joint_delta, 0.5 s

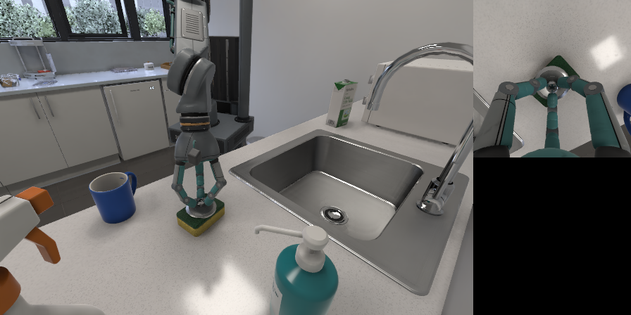R joints -33 41 84 -12 46 108, 590 342 228, 23 15 -96, 7 -99 -13, 22, tips 0 -19 145, 17 9 145, -17 10 145. Torso joints 521. Camera 895 571 542, -79 -37 -49, -43 91 1

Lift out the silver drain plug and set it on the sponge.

R500404555501502498527t500486502i510507501m489506501
